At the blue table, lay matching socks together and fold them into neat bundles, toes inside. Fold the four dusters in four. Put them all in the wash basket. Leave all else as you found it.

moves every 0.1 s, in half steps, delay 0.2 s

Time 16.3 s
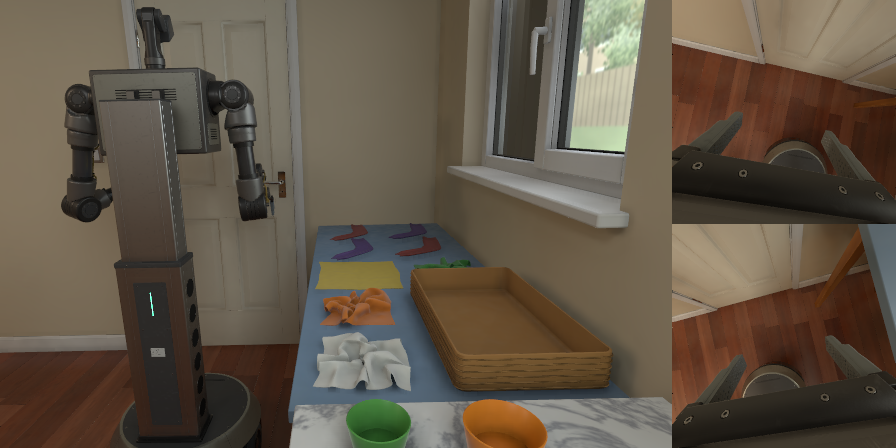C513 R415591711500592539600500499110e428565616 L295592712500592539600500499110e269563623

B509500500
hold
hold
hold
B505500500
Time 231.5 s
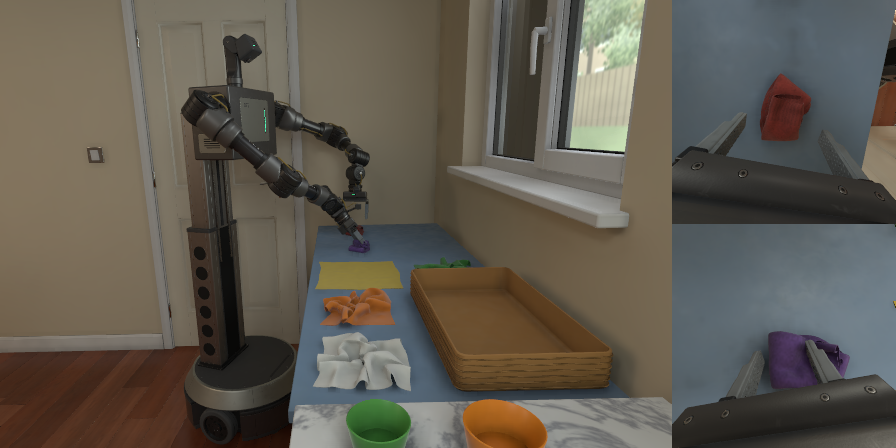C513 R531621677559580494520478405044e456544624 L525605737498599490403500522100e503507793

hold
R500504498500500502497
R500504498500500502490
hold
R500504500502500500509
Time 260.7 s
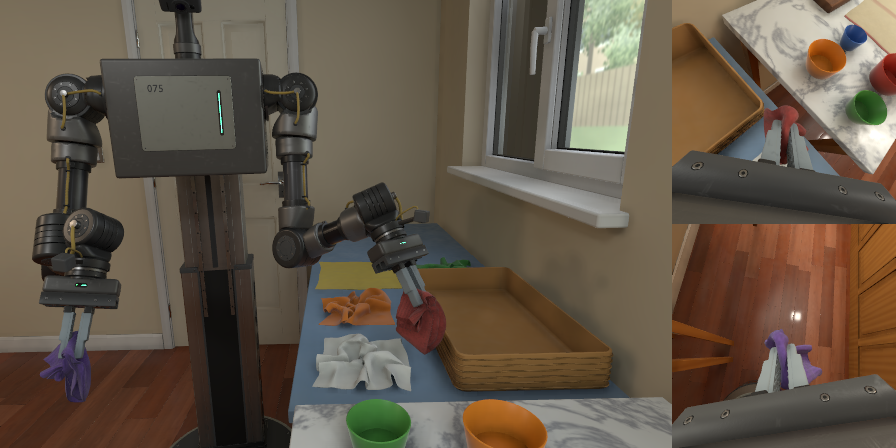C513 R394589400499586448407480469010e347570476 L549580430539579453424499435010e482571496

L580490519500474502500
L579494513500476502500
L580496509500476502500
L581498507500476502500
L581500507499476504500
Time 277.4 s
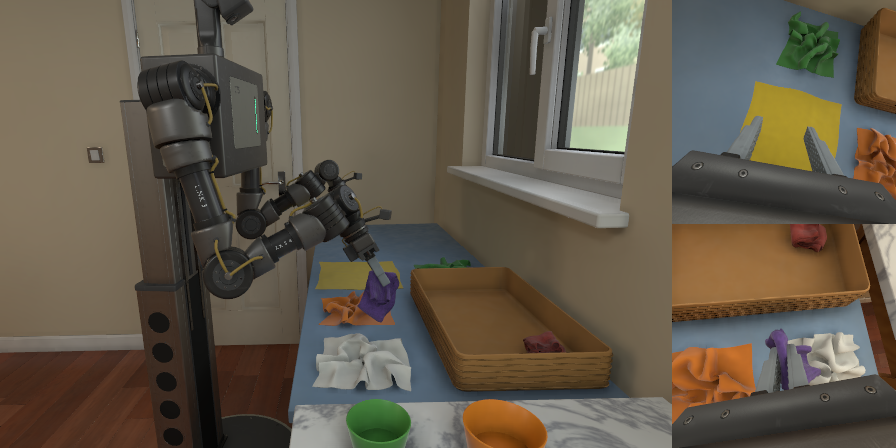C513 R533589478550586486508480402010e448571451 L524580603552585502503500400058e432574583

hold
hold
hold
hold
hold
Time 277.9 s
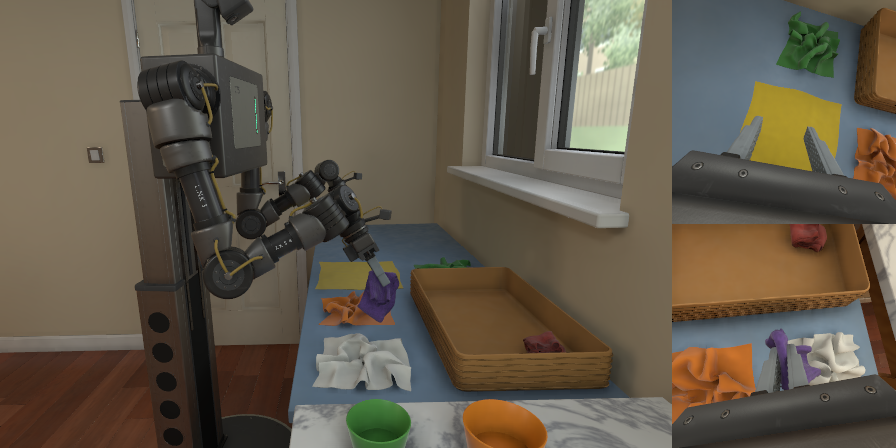C513 R533589478550586486508480402010e448571451 L524580603552585502503500400058e432574583

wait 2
R508492490
R518484480502500500500
R528476470504500500500
R536472464504502500500
R544466456504502502500
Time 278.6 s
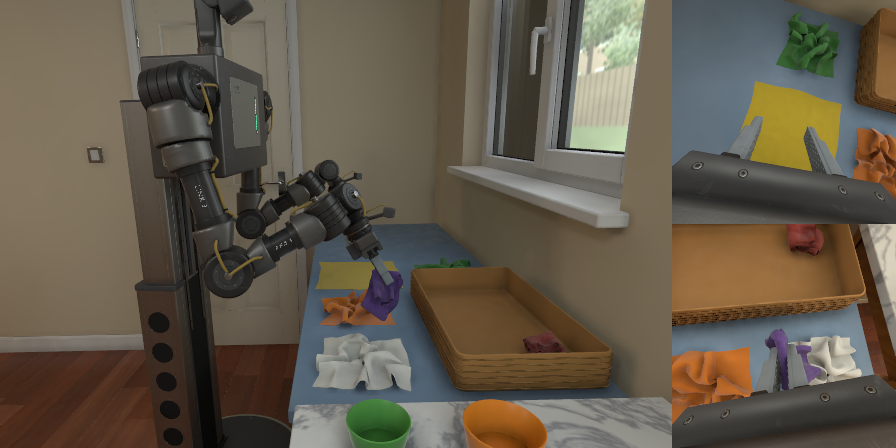C513 R536586474549586487508481402010e448571455 L524580603552585502503500400058e432574583

R550464452504502502500
R554470450504502500500
R558476449502502500500
R562482449502500502500
R562488451502500502500
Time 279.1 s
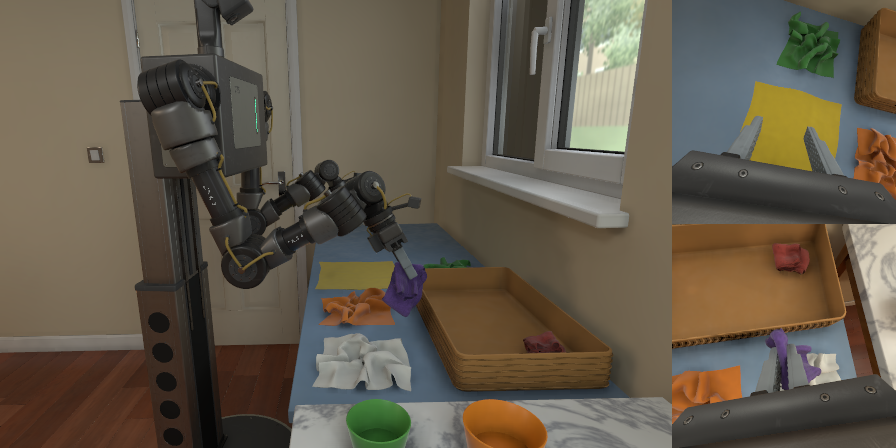C513 R549579462548587489506485401010e459568463 L524580603552585502503500400058e432574583

R564494455502500502500
R564498457502500502500
R564500455504500502500
R564502457
R566504455502500502500
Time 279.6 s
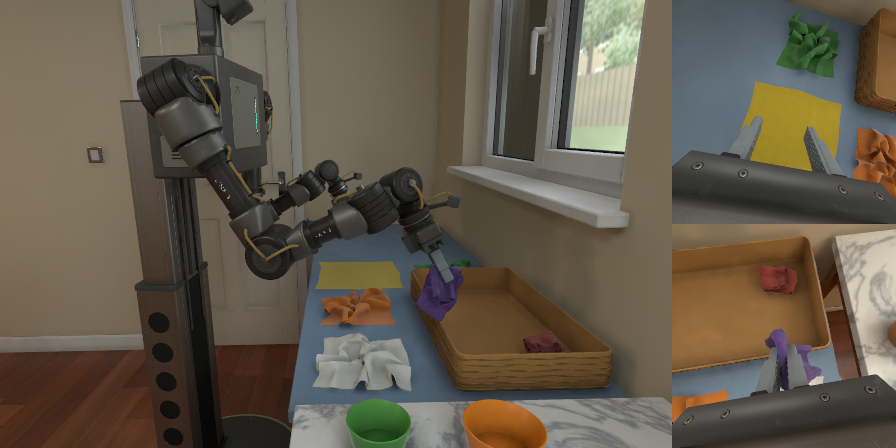C513 R567578449546589492505488401010e473560457 L524580603552585502503500400058e432574583

R564508457502498502500
R562520461504498502500
R554536465502500502500
R538554474500500504500
R522568484
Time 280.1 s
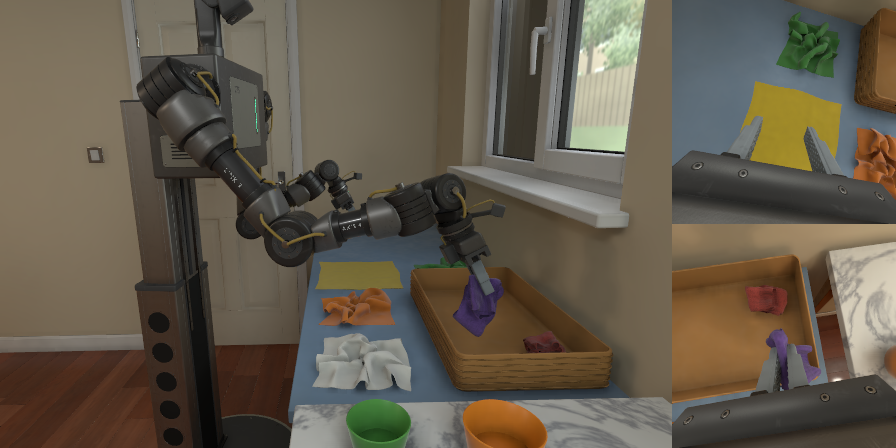C513 R583584438543590493506489401010e485550444 L525580603552585502503500400058e432574583

R510568494498500502500
R504560496
R502544500
R500530498498498502500
R498514500
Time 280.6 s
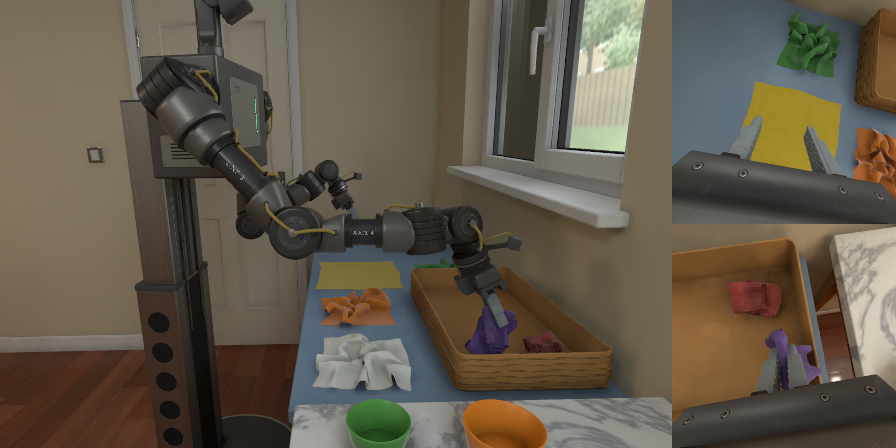C513 R585598436542590492505488401010e486547440 L524580603552585502503500400058e432574583

R500504500500500500500
hold
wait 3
R500500502
hold
hold
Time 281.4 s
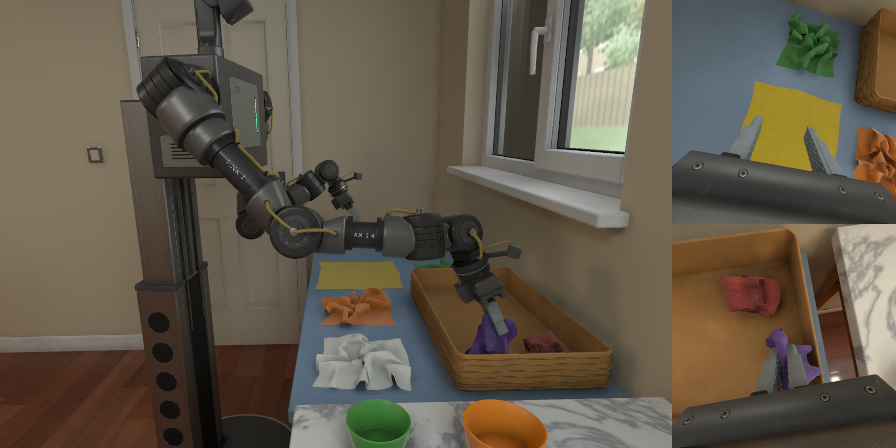C513 R586600436541591491505488401010e487547439 L525580603552585502503500400058e432574583

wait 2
R500504502
R500512504
R500520508498498500500
R498524510496498500500
R498524512494500500500
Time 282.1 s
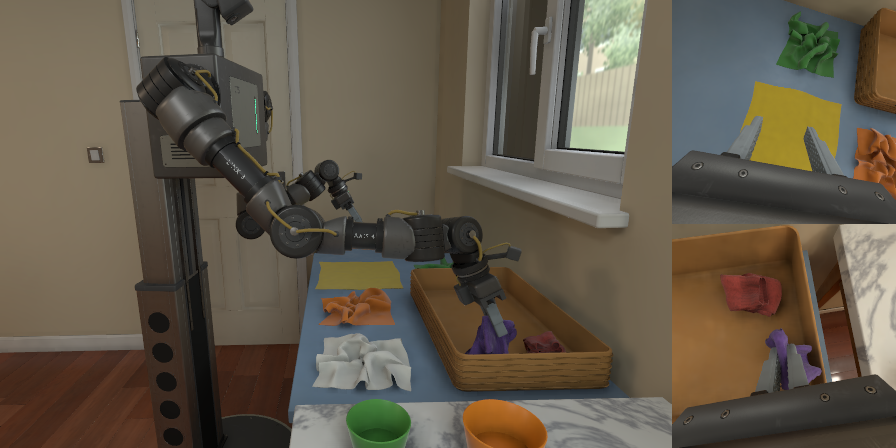C513 R586602437541591491506487401010e487547440 L524580603552585502503500400058e432574583

R498526516492500500500
R500524520492498498500
R500522522490498498500
R500520522490500500500
R500520524490500500500
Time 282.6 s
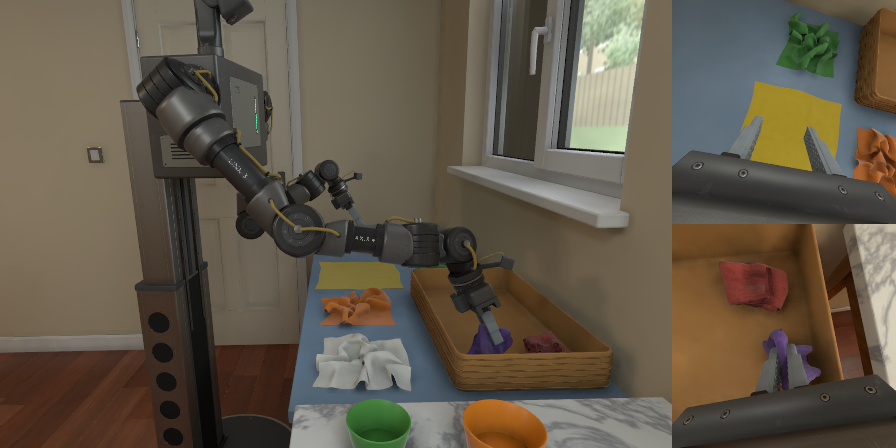C513 R585608442542589484506480402010e487548442 L524580603552585502503500400058e432574583

R500520526492498500500
R498522526494498500500
R498520524494500498500
R498520522494500498500
R498520522
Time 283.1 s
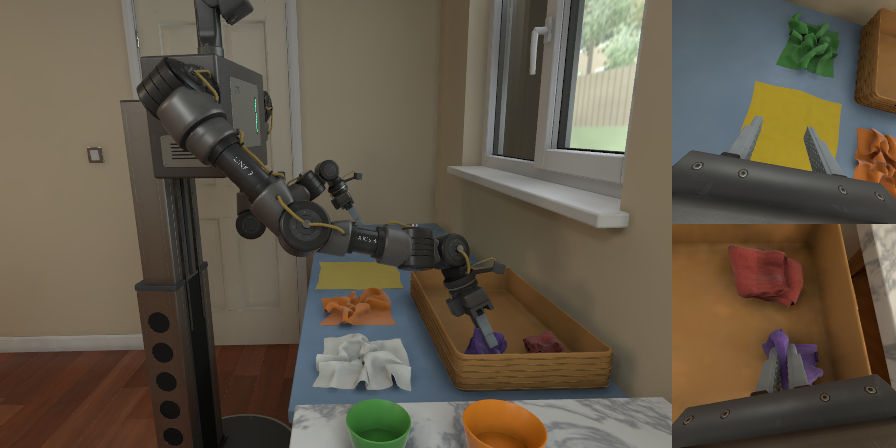C513 R585614448542588478505473404010e488547446 L525580603552585502503500400058e432574583

R500516518496498500500
R500512514
R500508508498500502500
hold
R500500502500500500500
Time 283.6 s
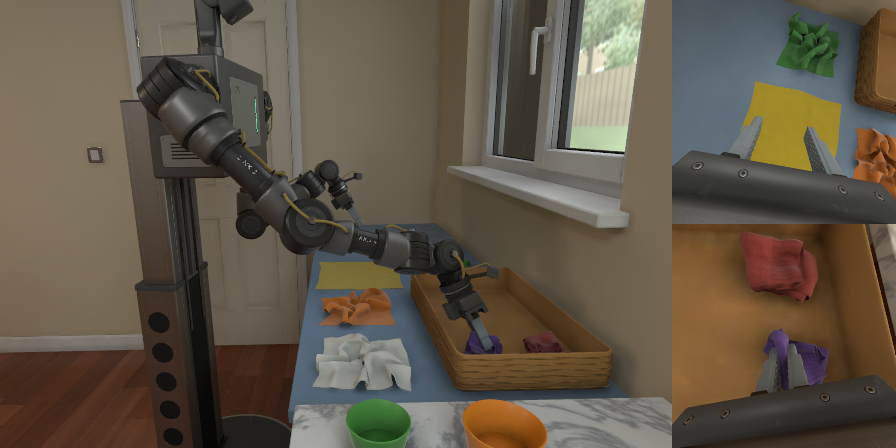C513 R585618452542587475505470405010e489547450 L524580603552585502503500400058e432574583

hold
hold
hold
R500498518500500500540
R500496534500500500540
R500498530500500500540
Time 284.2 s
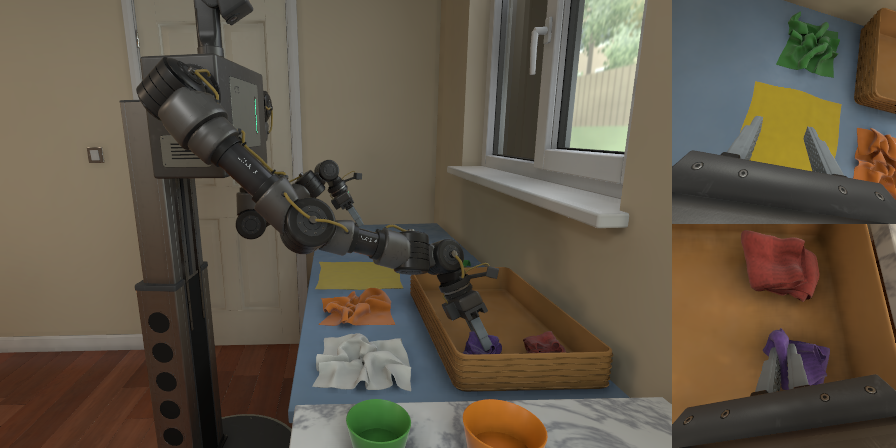C513 R585617453542587475505470405010e489547450 L524580603552585502503500400058e432574583

R500498510500500500540
R500498500500500500527
R500500498
hold
hold
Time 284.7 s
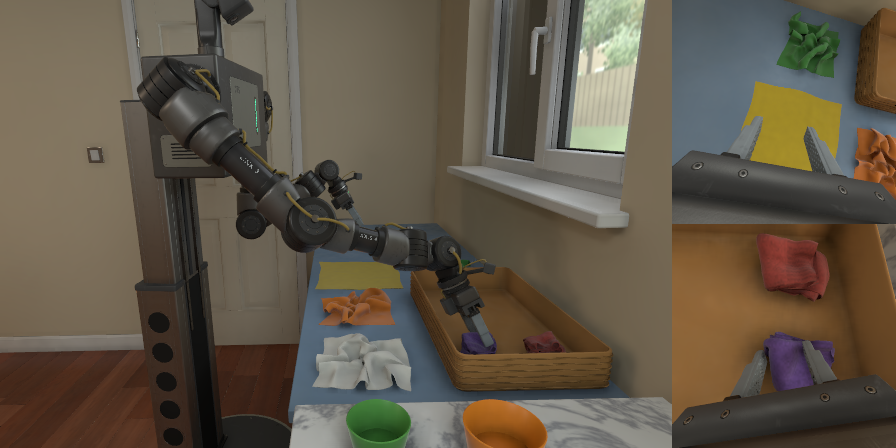C513 R585617457542587475505471405058e490547452 L524580603552585502503500400058e432574583

hold
hold
R498488500502500500500
R498476500504500500500
R498464502508500502500
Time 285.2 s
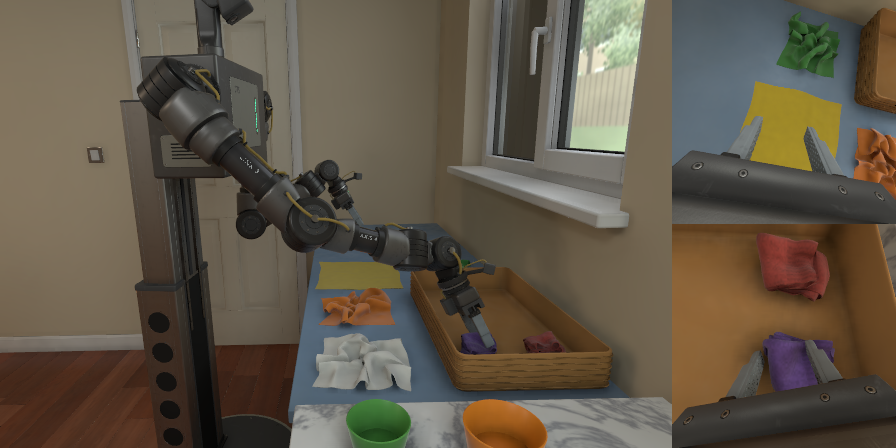C513 R585616457542587476505471404058e489547452 L525580603552585502503500400058e432574583

R498456504510500502500
R498450504510500500500e492506484
R498452504510500500500
R498450502510500502500
R498454502510500502500
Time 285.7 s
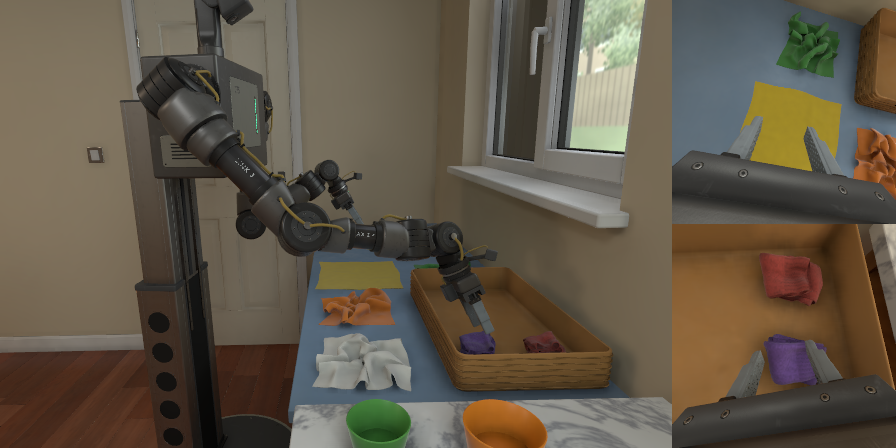C513 R585606458542589482505478403058e487549448 L524580603552585502503500400058e432574583

R498462502508500500500
R498474504506500500500
hold
R500496500
hold
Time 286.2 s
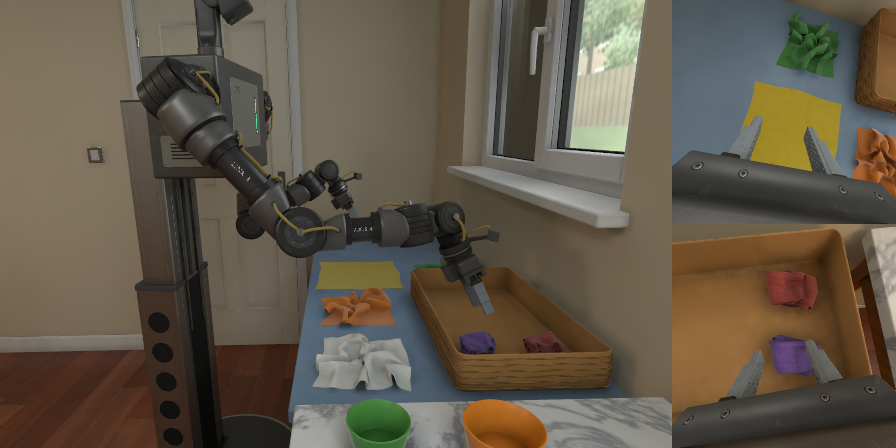C513 R584596458542590488505485401058e486550449 L524580603552585502503500400058e432574583

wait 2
B500500501
B500500506
B500500516
B500500528
R500500504500498500500 B500500539
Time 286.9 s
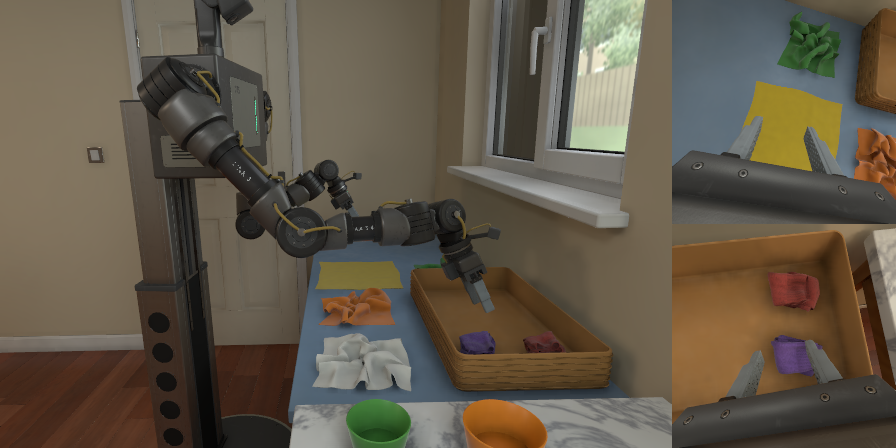C513 R586596461542590489507485401058e488550451 L523580605552585503505500400058e431574583

R500498506 L498500504 B500500548
B500500557
R500500502 L498500502 B500500564
R502500502 B500500571
B500500576
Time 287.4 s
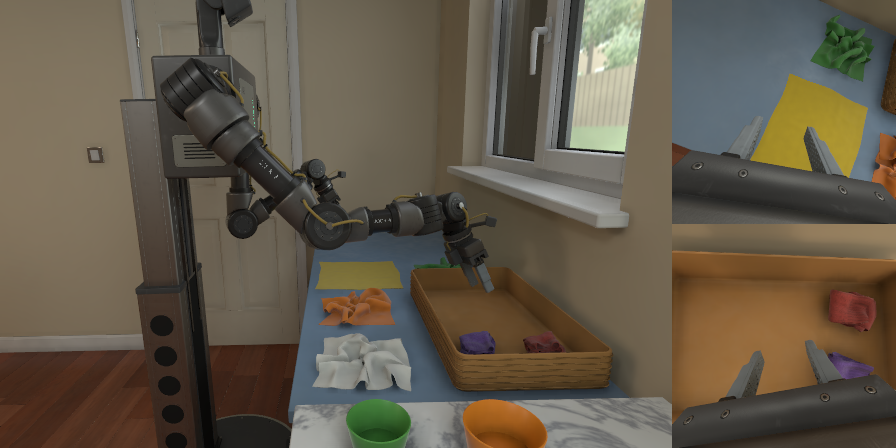C513 R595596495543590498526485405058e501550466 L507580624551585513524500403058e420574586

B500500578
B500500579
B500500580
B500500577
B500500574
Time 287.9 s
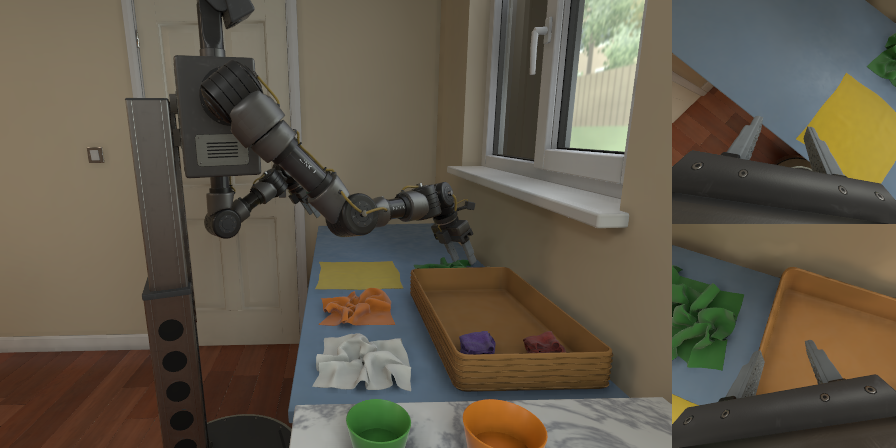C513 R597596549542590510552485416058e515550494 L475580647545585527551500414058e404574585

B500500568
B500500561
R500500497 B500500553
B500500543
B500500533
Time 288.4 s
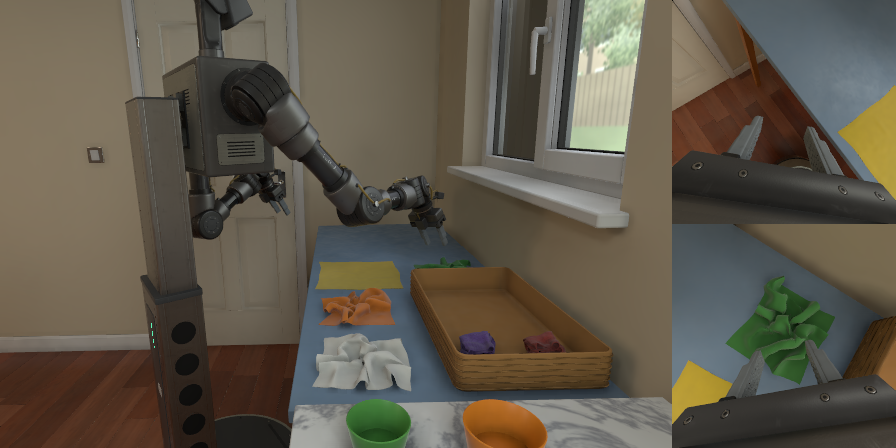C513 R586596593538590520571485431058e520550520 L444580658537585537570500429058e390574581

L501500499 B500500522
R503500497 B500500511
R503500494 L504500499
hold
hold
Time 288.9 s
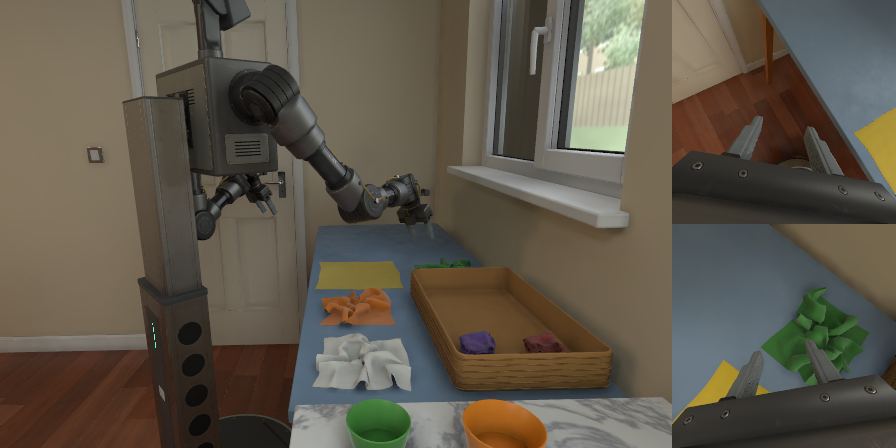C513 R581596605537590523576485437058e521550527 L435581660535585539575500434058e386574579

hold
L499500501
hold
hold
hold
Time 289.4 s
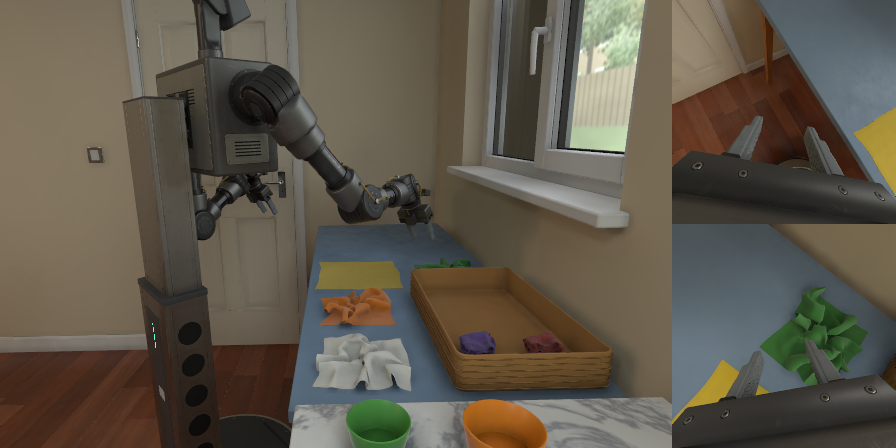C513 R581596605537590523576485437058e521550527 L435581660535585539575500434058e386574579

R500498503500498500500
R498494513500492497500
R492486530500482492500
R486478546499472484500
R477470563499460479500e518480510
R469466574498448474500e524474513
R457468580496440473500e527470516
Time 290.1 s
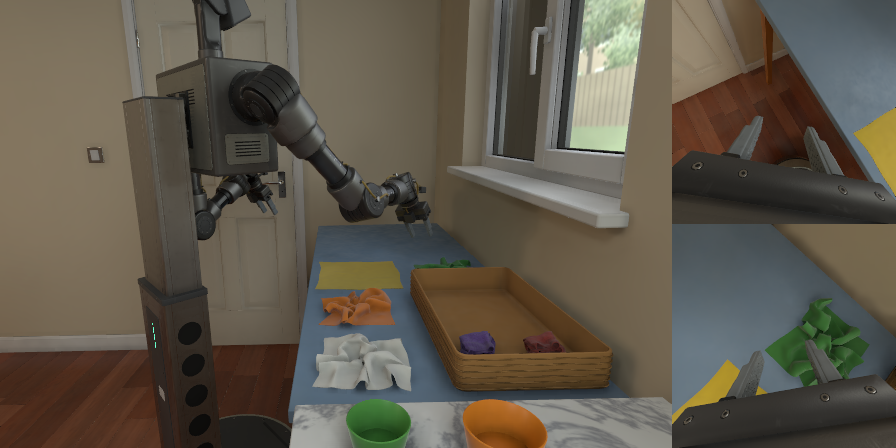C513 R579592614540587530585476453058e523547529 L435580660535585540575500434058e386574579

R443472582494432473500e526466519
R430482575489424471500e528462520
R421496562484420471500e529458519
R419512539478418474500e529456516
R420528515474418475500e531454515
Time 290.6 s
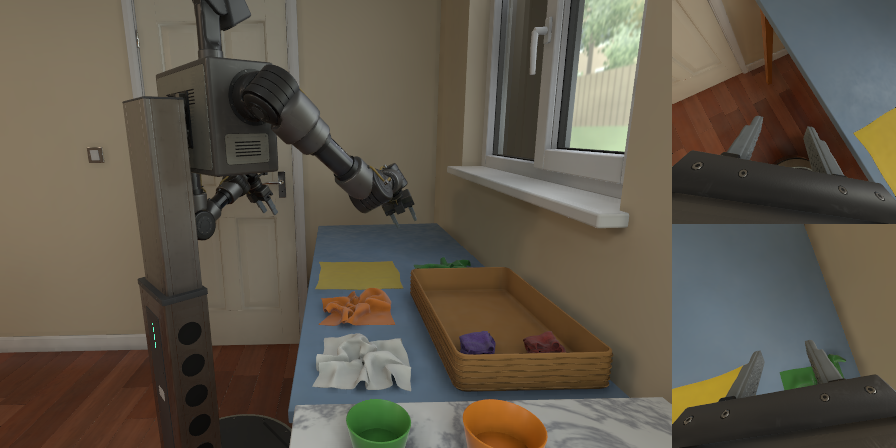C513 R566586632538580546589454505058e530538533 L435581660535585539575500434058e386574579

R428544486468418478500e531452512
R443554458461422482500e531450512
R462558434456430486500e527452513
R481558413456438489500e528452509
R498552400453448492500e524454505
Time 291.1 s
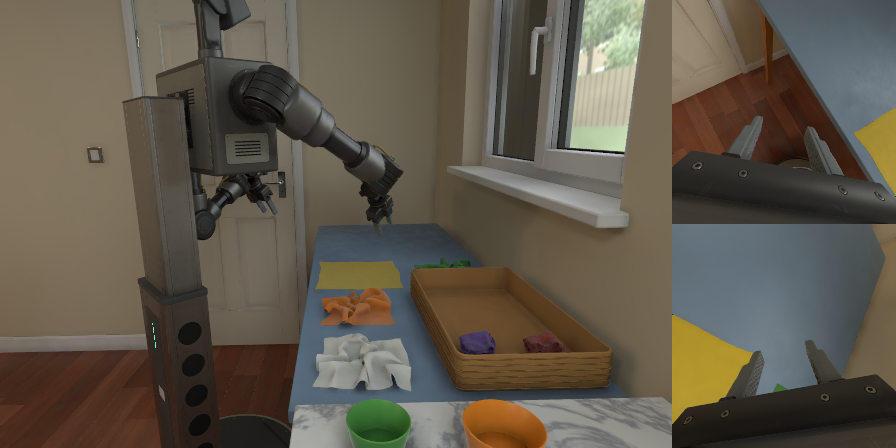C513 R548596630522587544550451571058e537526537 L435581660535585539575500434058e386574579

R512544391453456495500e521458505
R521534392456464495500e518462505
R528524399460472496500e516464502
R527514413468480498500e513470502
R524506430475486499500e510478502
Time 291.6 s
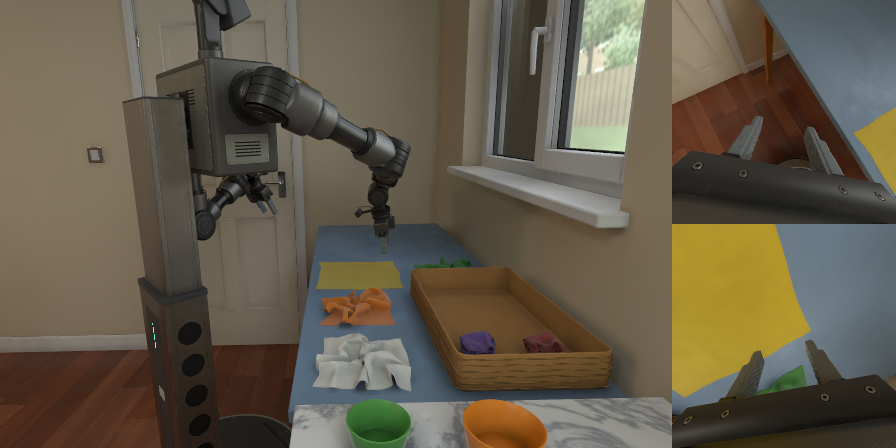C513 R550608602515598513510485598058e543516537 L435580660535585540575500434058e386574579

R517502451480492500500e504486502
R509500475489496500500e500492506
R503500492
hold
hold
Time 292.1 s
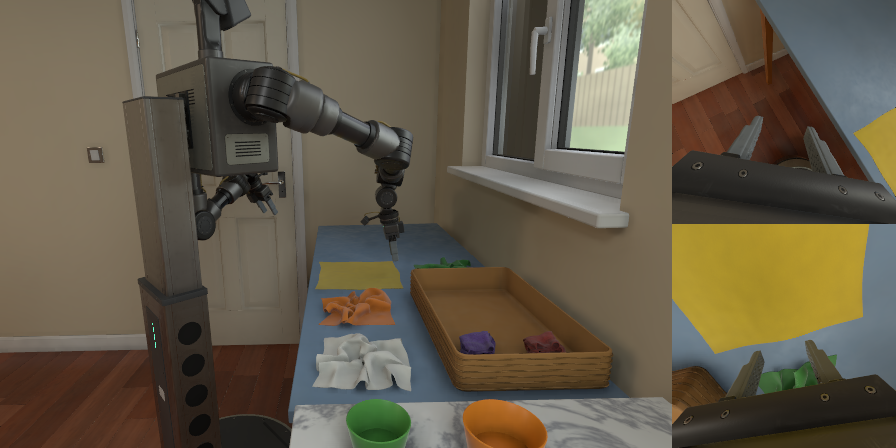C513 R554609591515599500502499600058e544513537 L435580660535585539575500434058e386574579

L513504490499504501484
L529508481499510501500
L546512470497514503500
L559516463497518503500
L569518456496522504500
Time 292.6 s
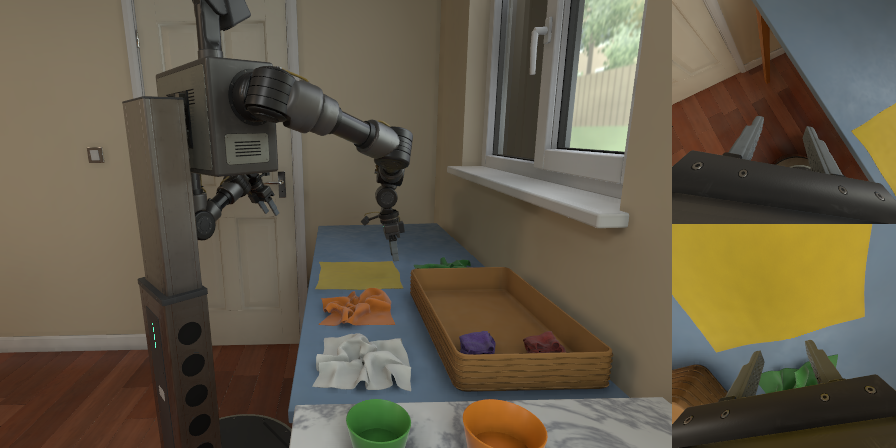C513 R554609591515599500502500600058e544513537 L441582657536586536571500430042e386574579

L573520452496522504500
L575520451496522504500
L576522449496524504500
L576520449496524504500
L576520449496524504500
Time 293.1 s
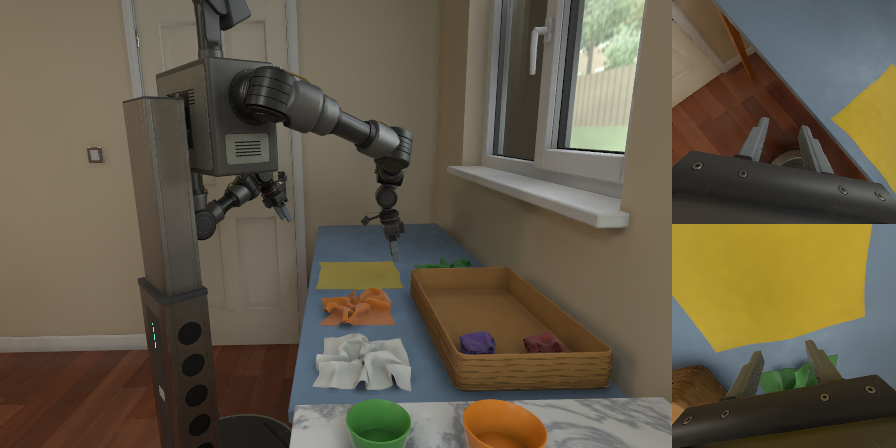C513 R554609591515599500503500600058e544513537 L457587646538589527558501418042e388574583

L575522448496524504500
L570522446494524503500
L561522439496526504500
L554522432498526504500
L544526425498526504500
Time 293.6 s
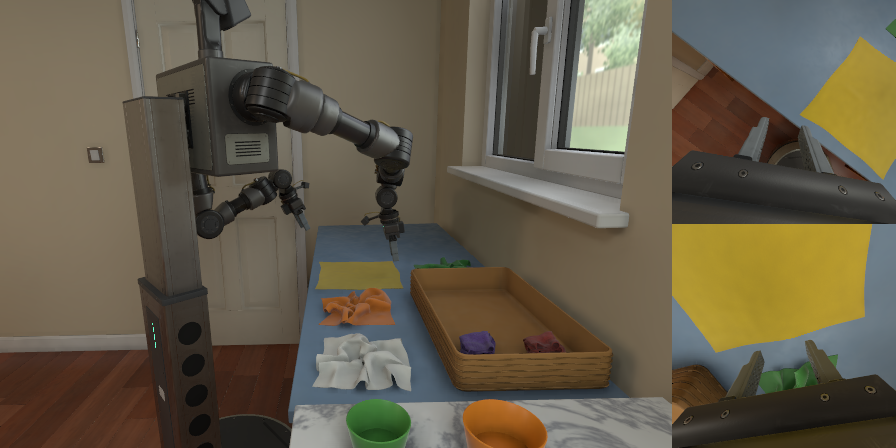C513 R554609591515599500502500600058e544513537 L478593631538591515537499407042e395574585

L537528420498526504500
L533526419498528504500
L531526420500528506500
L529528420500528506500
L526530423500526506500
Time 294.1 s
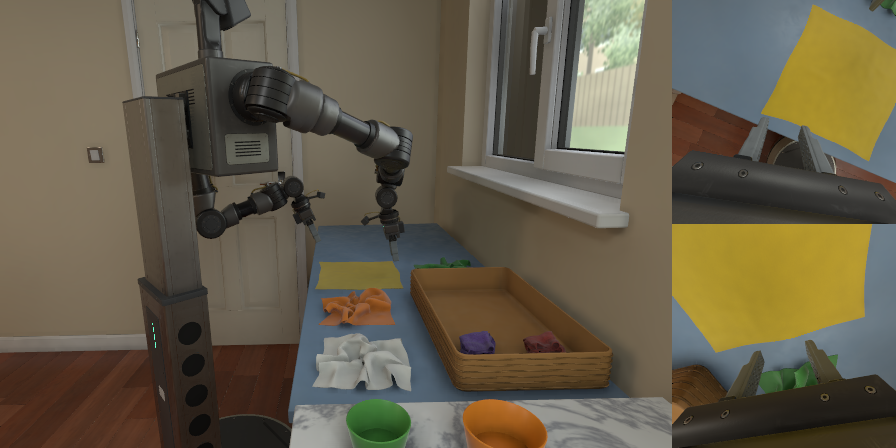C513 R554609591515599500502500600058e544513537 L487600612537593506516500401042e397573585

L518530433500518503500
L511530445500510500500
L504526460500506500500
L501518475
L500508486
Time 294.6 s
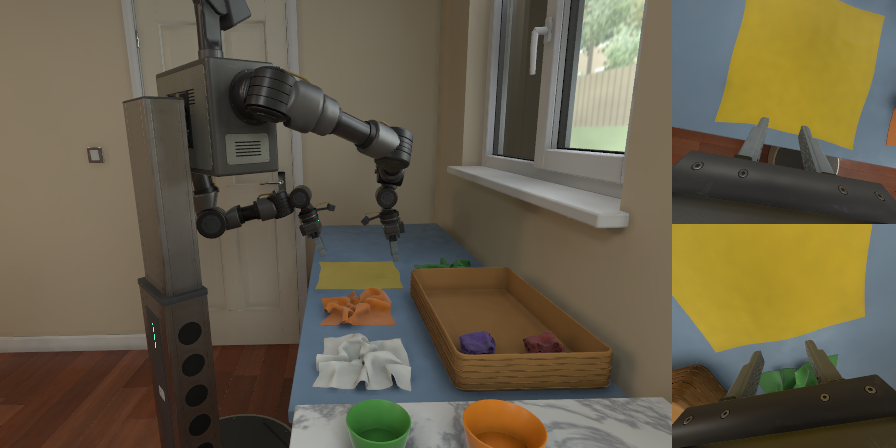C513 R554609591515599500502500600058e544513537 L492608594534594501499502400042e398573588

hold
hold
L499500501
R499502501500500500488 L499502501500500500504
R499510501 L500510503
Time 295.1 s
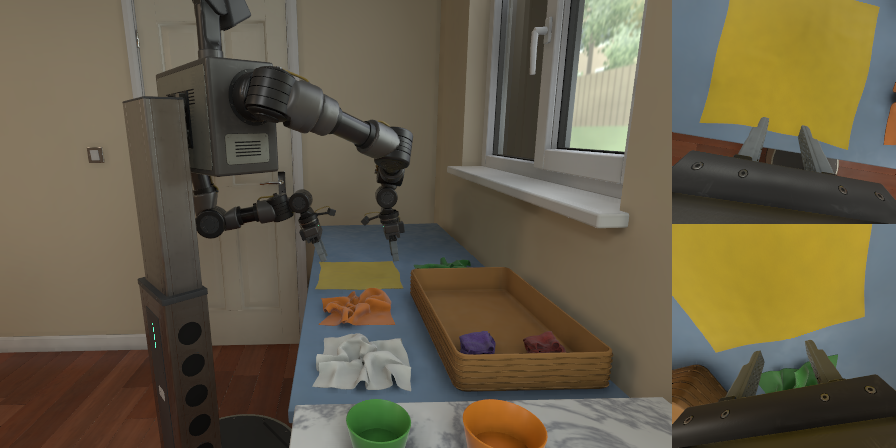C513 R554609591515599500502500600058e544513537 L492609592534594501498501400042e398573588

R498520504 L500520503
R497532506500498500500 L498530504
R497540508 L500536506
R497544506 L500542506
R497542506 L500542503
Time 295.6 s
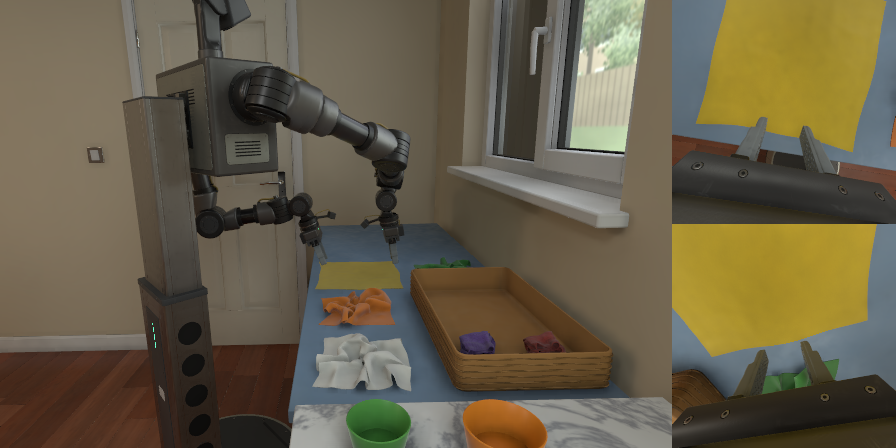C513 R553614592515599500502500600046e541517540 L492614593534594501498501400046e396574590

R499534501 L500534500
R500524500 L499522499
L500512500
R499504499 L500504500499498499500
hold
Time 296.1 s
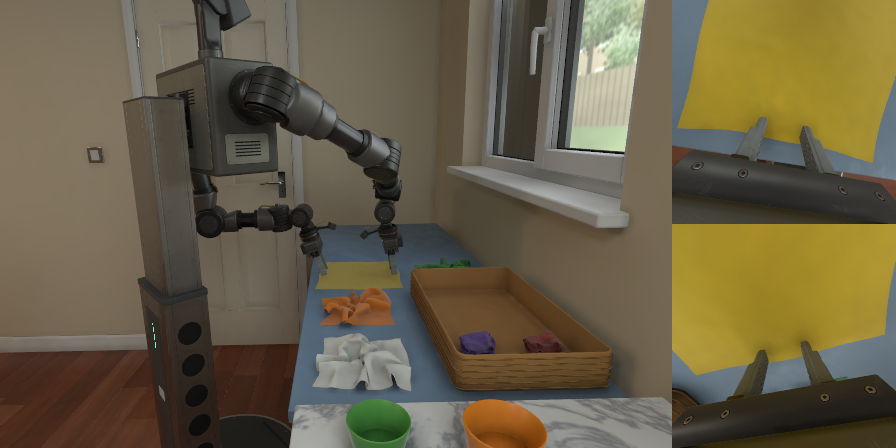C513 R553623593515599500502500600046e537521542 L492623594534594501498501400046e396574592

L500500500500500500500
L500500500
hold
hold
R500502500 L500502500
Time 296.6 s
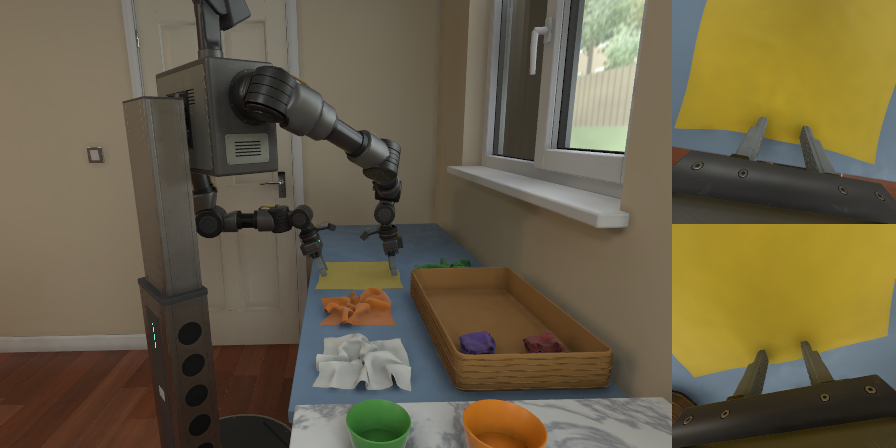C513 R553623593515599500502500600046e537521542 L492623594534594500499501400046e396574592

R501506501 L500504500
R501506501 L500506500
R501508501
hold
hold
R500506500
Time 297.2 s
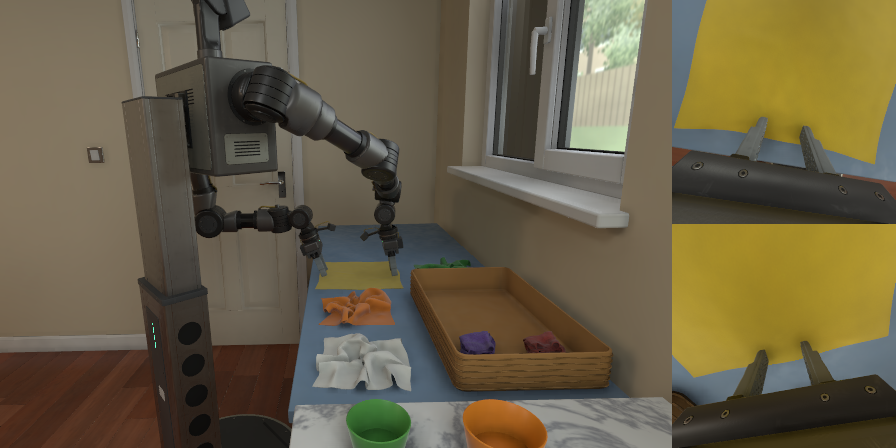C513 R553624593515599500502500600046e536521543 L492623594535594500499501400046e396574592

L503508500
hold
L500506500
hold
hold
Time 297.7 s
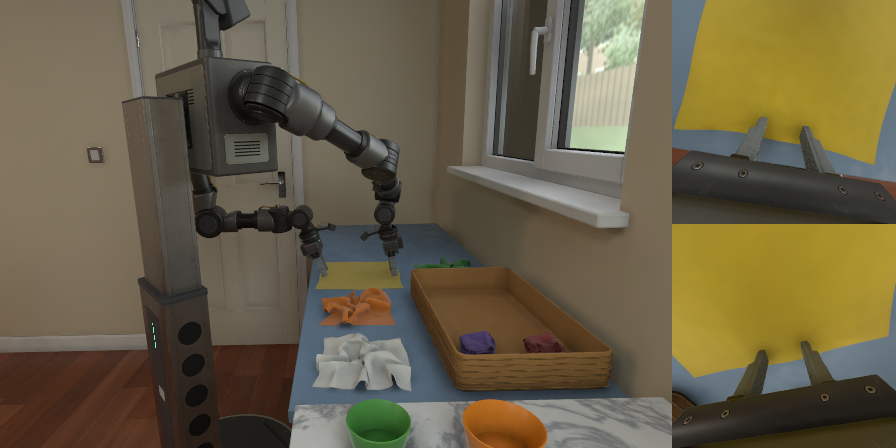C513 R553624593515599500502500600046e536521543 L492623594535594500499501400046e396574592

R501506501500500500490 L500508500500500500490
R501506501500500500490 L500508500500500500490
R500506500500500500490 L500506500501500501490
R501506499500500500495 L499506501501500501490
L500506503
R501506499500500500497
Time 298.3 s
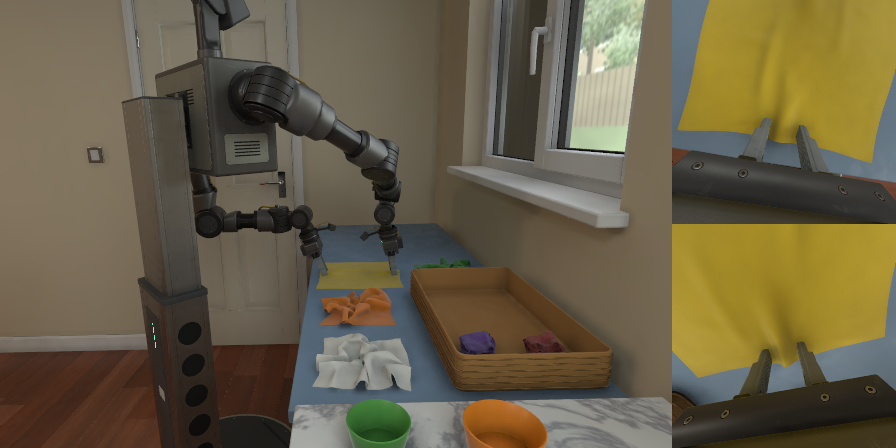C513 R553624593515599500501500600031e536521543 L492623593535594500499501400036e396574592

L500508503501500501497
hold
L500506503
R501508499
hold
R501506499500500500503
L500506503500500500503
hold
